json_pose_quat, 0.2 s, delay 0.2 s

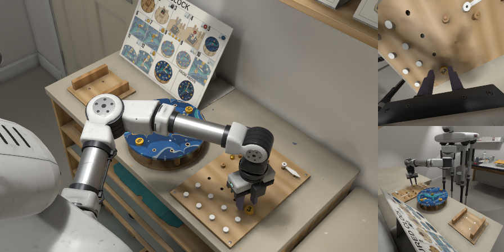R 683 -170 36, 0 0 -100, 87 -49 0, 33. Base. Camera 23 -420 1020, 58 39 -72, 57 -82 2
{"arm": {"position": [0.683, -0.170, 0.036], "rotation": [0.001, -0.864, -0.504, 0.002], "gripper": 0.033}, "base": [0.000, 0.000, 0.000]}

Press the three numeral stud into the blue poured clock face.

{"arm": {"position": [0.683, -0.181, 0.034], "rotation": [-0.002, -0.864, -0.504, 0.002]}}
